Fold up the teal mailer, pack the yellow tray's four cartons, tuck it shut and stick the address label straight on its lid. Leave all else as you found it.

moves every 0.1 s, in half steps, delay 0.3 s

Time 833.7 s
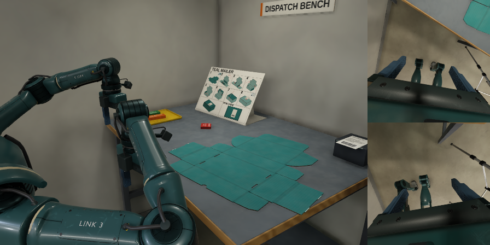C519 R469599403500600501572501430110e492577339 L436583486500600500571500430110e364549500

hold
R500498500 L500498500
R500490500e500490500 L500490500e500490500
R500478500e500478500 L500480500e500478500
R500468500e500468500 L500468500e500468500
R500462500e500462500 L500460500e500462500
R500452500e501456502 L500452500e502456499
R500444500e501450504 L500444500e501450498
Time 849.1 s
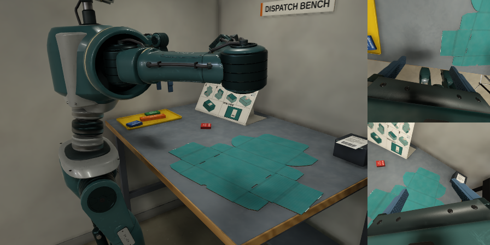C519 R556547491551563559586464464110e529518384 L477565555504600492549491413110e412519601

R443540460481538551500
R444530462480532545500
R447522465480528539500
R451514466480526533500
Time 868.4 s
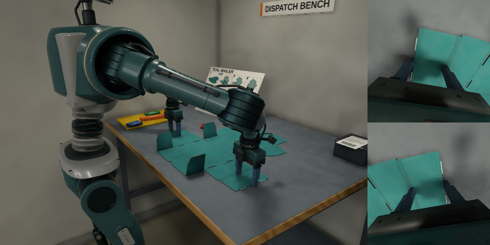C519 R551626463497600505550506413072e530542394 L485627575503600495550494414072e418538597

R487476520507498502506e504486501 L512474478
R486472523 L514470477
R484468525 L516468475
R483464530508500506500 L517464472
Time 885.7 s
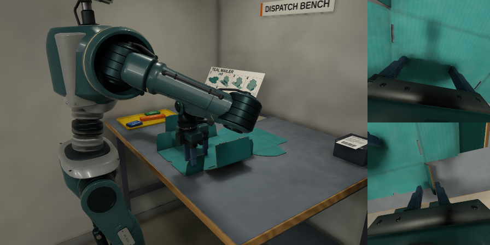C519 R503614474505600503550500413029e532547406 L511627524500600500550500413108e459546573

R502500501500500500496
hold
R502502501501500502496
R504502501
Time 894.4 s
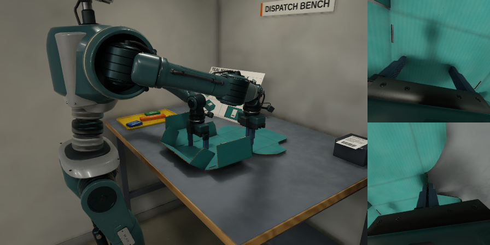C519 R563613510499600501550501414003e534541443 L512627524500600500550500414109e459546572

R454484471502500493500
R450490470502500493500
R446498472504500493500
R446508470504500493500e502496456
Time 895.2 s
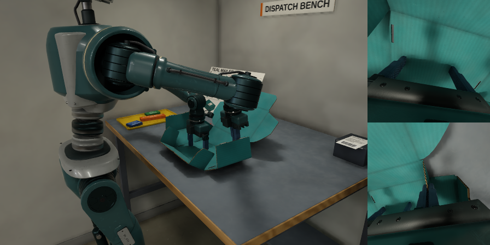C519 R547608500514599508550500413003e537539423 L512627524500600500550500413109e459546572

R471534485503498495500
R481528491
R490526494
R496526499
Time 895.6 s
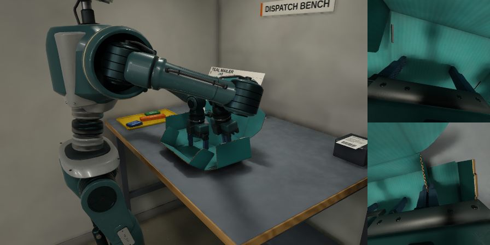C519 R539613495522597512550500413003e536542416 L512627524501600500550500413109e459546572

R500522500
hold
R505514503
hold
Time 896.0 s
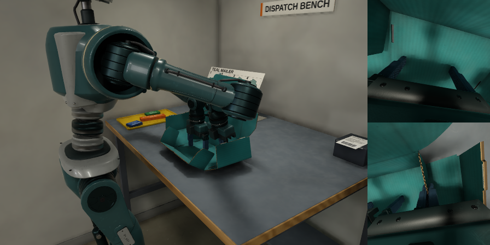C519 R537616494521597512550500413003e535543416 L512627524501600500550500413109e459546572

R505512503500500500500
L496504507
L494470510
L491432511498504501500
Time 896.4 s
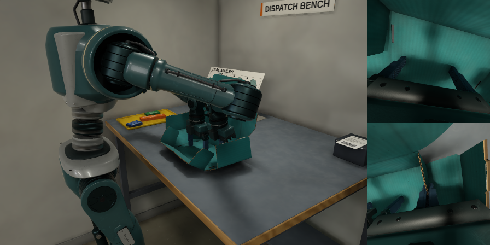C519 R537616494521597512550500413003e535543416 L512627524501600500550500413109e459546572

L490402509498512499500
L478412510500534500500
L465432510501562502500e484450532
L453450509501584502500e480454531
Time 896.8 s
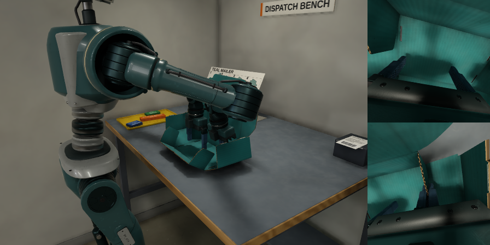C519 R538617494521597512550500413003e535543416 L510618526500600500548500412110e458543575

L447456511500596500500e473460530
L445460511500600500500e466466533
L445464511501600502500e468468528
L448482515501596502500e466476526
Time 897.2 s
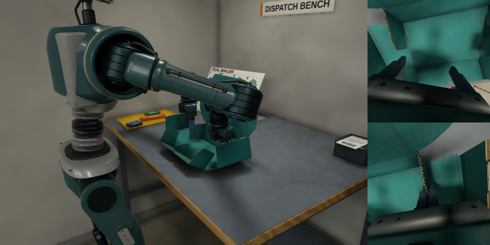C519 R538617494521597512550500413003e535544416 L501602528501600500494500400110e452531584

L450506520501590502500e463486525
L456530527500576500500
L462546527500560500500
L474540520501538502500
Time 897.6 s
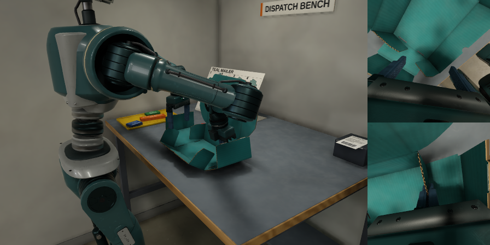C519 R538617494521597512550500413003e535544416 L491598531500600500438500422110e447527589

L490522509501518502500
L501506502500504500500
hold
hold
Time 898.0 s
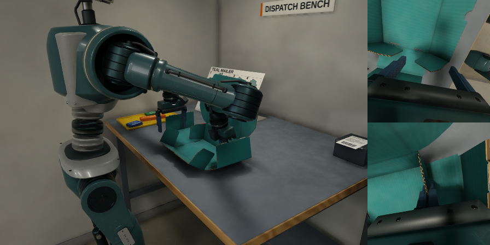C519 R538617494521597512550500413003e535544416 L484605535500600500413500451110e440528592

L512500507
L528500517
L540500524
L547502526
L547502526
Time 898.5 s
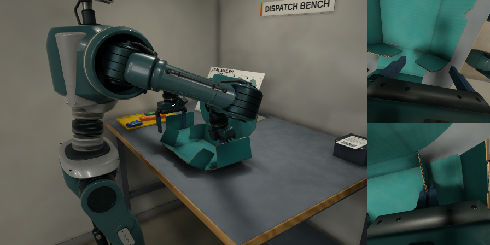C519 R538617494521597512550500413003e535544416 L485605536500600500413500450110e440528592

L550508530501500498495
L547514528
L541518526501498498482
L528520519
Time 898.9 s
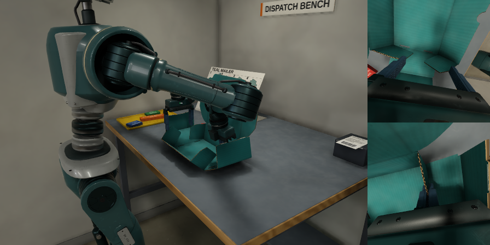C519 R538617494521597512550500413003e535544416 L493604540499600499413499450110e442527591

L515522510503500497468
L507524504
L501528502503500495463
L499528502e498504501
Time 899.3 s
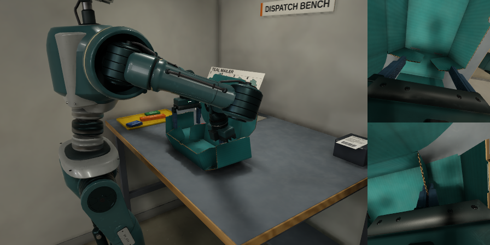C519 R538617494521597512550500413003e535544416 L501605545498600499413498450109e445528589

L496528499
L493526498
hold
L491522498
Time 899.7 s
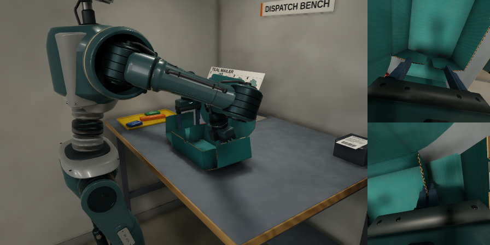C519 R538618494522597512550500413003e535544416 L503607546501600500413501450074e445528589

hold
R502498501501500502527
R502490501
R501478502
R499458502501500504500
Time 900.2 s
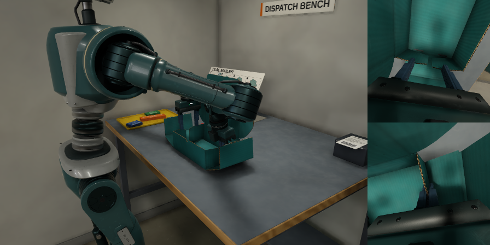C519 R538618494522597512550500413003e535544416 L503607546502600501413502450068e445528589

R497438503504500507540
R499420502506500513540
R500408500507498517540e507456475
R504418486510498520540e502458456
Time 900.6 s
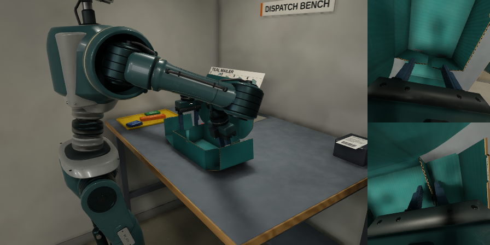C519 R538613494520597513550501413030e536542415 L503607546501600500413501450067e445528589

R511444466513498525540
R519474441515496531540
R526500424518496534536
R525526426522496533500
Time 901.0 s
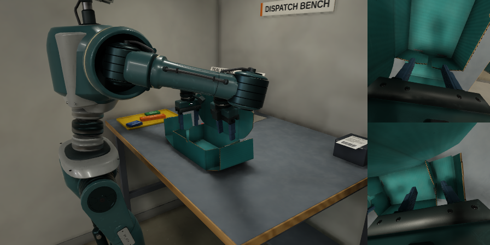C519 R538594492508598519550513414070e536533405 L503607546501600500413501450067e445528589

R518550447525498530500
R507570473524498525500
R499586496524498518500
R494584510520498513500
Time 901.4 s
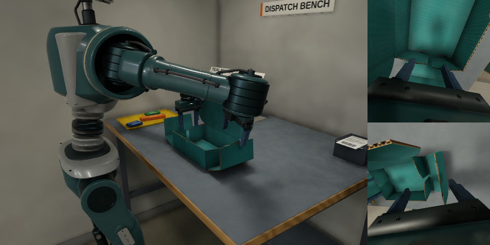C519 R542595478484593533547537420106e529534387 L503607546501600500413501450067e445528589

R491570519515500508500
R492546517509500504500e499520513
hold
R501504502
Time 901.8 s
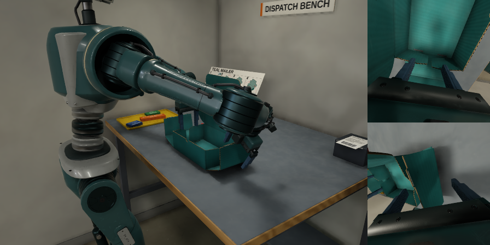C519 R542610477473585546542553427110e527541387 L503607546501600500413501450067e445528589

hold
hold
hold
hold
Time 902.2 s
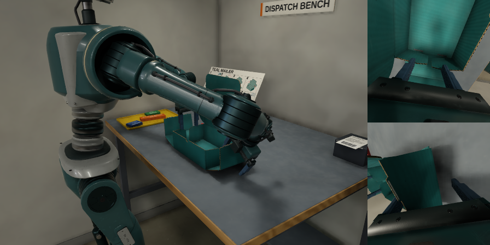C519 R541615479472582550541557429110e527543388 L503607546501600500413501450067e445528589

R501498502
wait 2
R500500500501500502500
hold
R497500505
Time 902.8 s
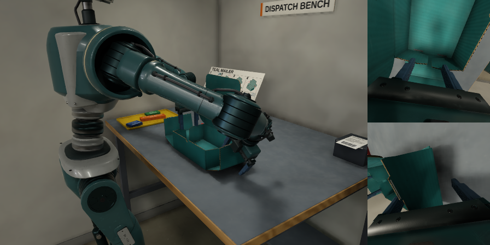C519 R541615479472582550541557429110e527543388 L503607546501600500413501450067e445528589

R490494522
R481484536
R481470536502500501500
R487462527505500503500
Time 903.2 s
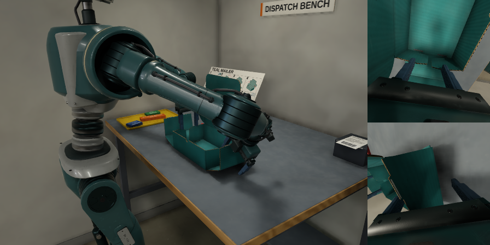C519 R541615480471582550541558429110e527543388 L503607546501600500413501450067e445528589

R487458527510500506500
R484460532515500508500
R483466536515500508500
R481474536513500509500
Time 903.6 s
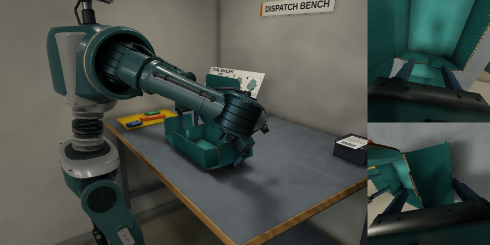C519 R537608486470580552540560431110e528543390 L503607546501600500413501450067e445528589

R479480537513500509500
R481486535512500507500
R483490530510500506500
R488494524510500506490
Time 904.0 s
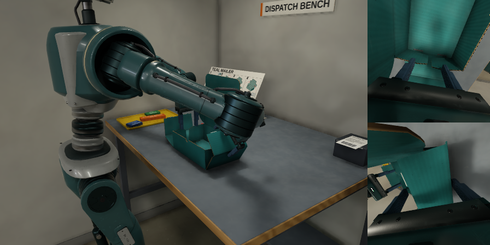C519 R533601493466573559536568437110e528543391 L503607546501600500413501450067e445528589

R496502509510500506500
R505508495507502504485
R507512490500502500500
R505516495488500493484e507488504
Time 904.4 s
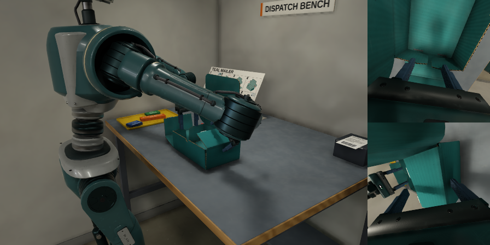C519 R530599498463566565533575443100e528546393 L503607546501600500413501450067e445528589

R501522504470500475500e524470526
R501526510457502458488
R506526515451504445500
R512530513450508439495
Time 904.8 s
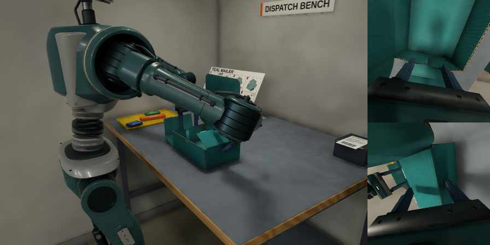C519 R531603496468574559538567436076e529544394 L503607546501600501413501450067e445528589

R518534512453512438500
R522536510463514444493
R524540506478512452500
R520542505492508463490
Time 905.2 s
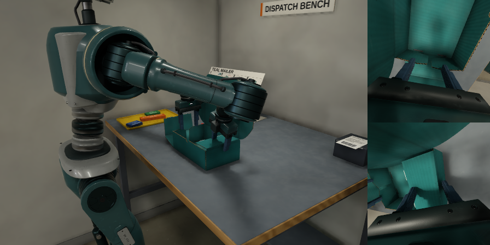C519 R532608498500594533552528420065e535540405 L503607546501600500413501450067e445528589

R515544496498504480500
R509538493500500494488
R507532490500500500500
R507520490500500500478
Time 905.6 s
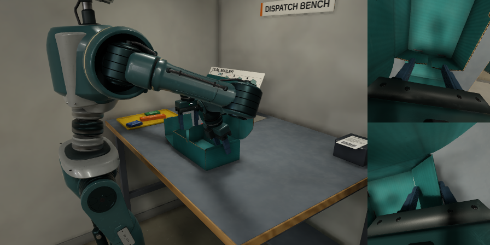C519 R537616499532593519550500413050e535544419 L503607546501600500413501450067e445528589

R510512485
R510508483500500500490
R507506490498500501490
R506504492498502501475e502494499
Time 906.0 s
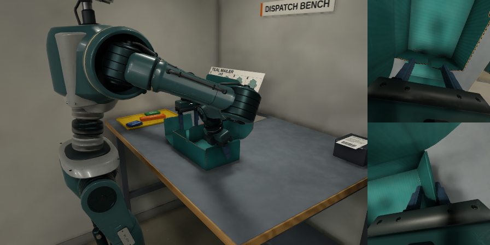C519 R538620497533593519550500413030e535546417 L503607546501600500413501450067e445528589

hold
hold
hold
hold
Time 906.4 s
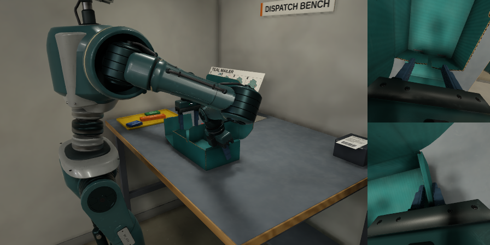C519 R539620495532593519550501413014e535545415 L503607546501600500413501450067e445528589

hold
R499510502498502501497
R499520502
R499530502
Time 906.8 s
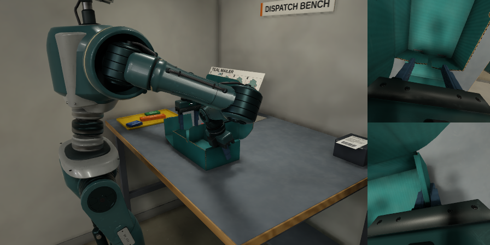C519 R539621495532593519550501414009e535544415 L503607546501600500413501450067e445528589

R499542502
R498546501498502501505
R498546501
R499544502
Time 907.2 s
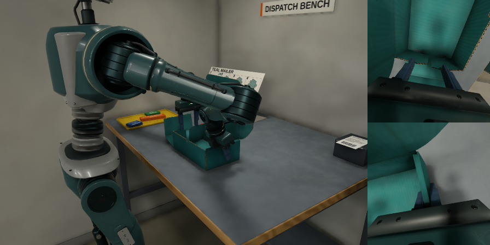C519 R539622495533592519550500414009e535546415 L503607546501600500413501450067e445528589

hold
hold
hold
L493490498493478504500
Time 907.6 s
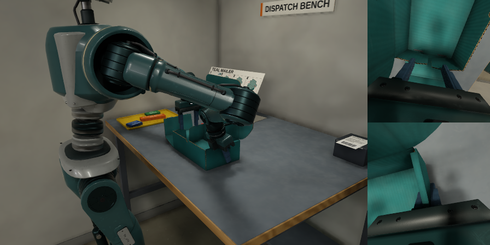C519 R539624495531593518550500413010e534546416 L503607546501600500413501450067e445528589

L493456498487454506540
L499428502483434505540
L496424507481426505540
L490446522477420507532e446480528
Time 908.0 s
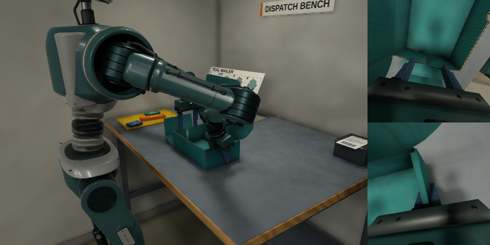C519 R539624495531593518550500414010e534546416 L502603545499600496422497437069e444528590

L483474534477416507500
L480496545475412507500
L478506548475412507500
L477512550475412507500
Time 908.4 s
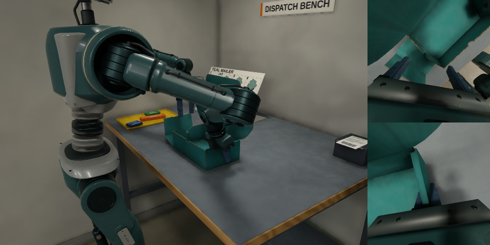C519 R539624495531593518550500414010e534546416 L499592548501599483460485409101e437524594

L479518550474418505500e423504514
L486536537473436501500e436510508
L494558524474456497500e452528501
L500580508473478493500e470544496
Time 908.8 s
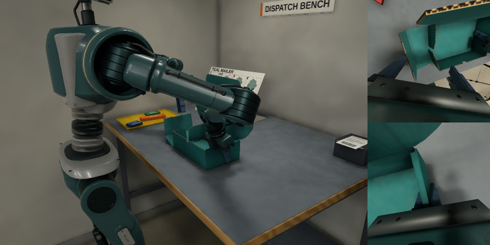C519 R539624495531593518550500414010e534546416 L494593558514594469528466410110e416526600

L508586498476492488500e490546493
L511580488480500489500e506540492
L514562484488500493500e512532492
L510536491495500495500e507524494
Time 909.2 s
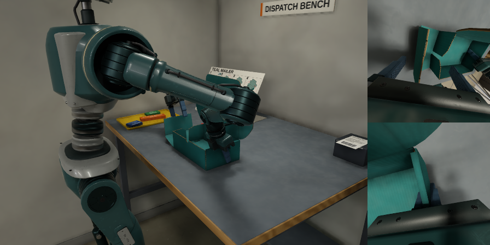C519 R539624495531593518550500414010e534546416 L493605561525587457544451425110e410531600

L505514496e501510498
L503504503500500500500
hold
L506502500
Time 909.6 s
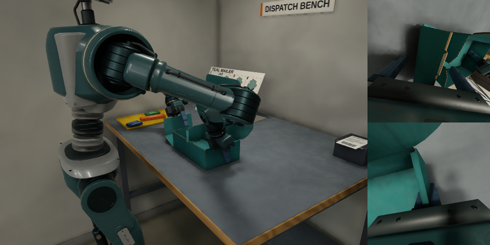C519 R539624495531593518550500414010e534546416 L494615558529582451541443429110e411538598

L515494485
L522486469
L524472466496500499500
L520464474493500498500
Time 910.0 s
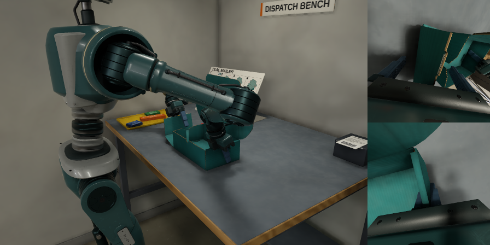C519 R539624495531593518550500414010e534546416 L495615557529582451541443429110e412538598

L520460474488500495500
L521462471485502492500
L522468469485500492500
L522474469485500492500
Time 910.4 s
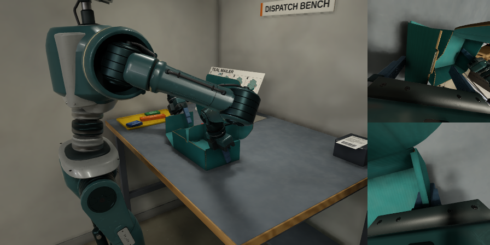C519 R539624495531593518550500414010e534546416 L498609551530580449540440431110e414538598

L524480466486500494500
L522488469488500493500
L521492471490500494500
L516496477490500494490e510506497
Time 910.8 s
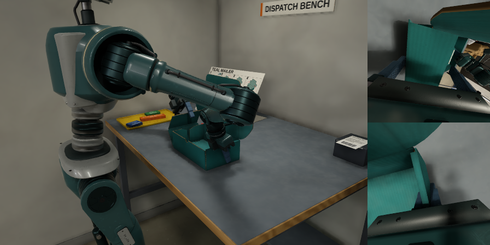C519 R539624495531593518550500414010e534546416 L502602544534573441536431437110e415538598

L509504493490500494500
L501510510493500496484
L498514515498500501500
L498516509510500506484
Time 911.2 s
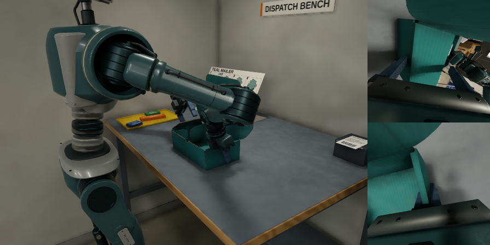C519 R539624495531593518550500414010e534546416 L505600539538566436533425442100e416540597

L504524501532500512500
L512526497554500516488
L516530499571496517500
L518530505577492516495
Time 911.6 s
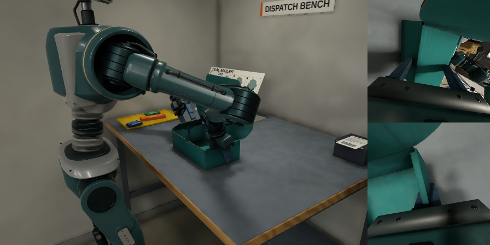C519 R539624495531593518550500414010e534546416 L504602541536570439534429439077e416540597

L520536511576488512500
L521540517570486505493
L518544520555486495500
L516544520538490489491e543522469
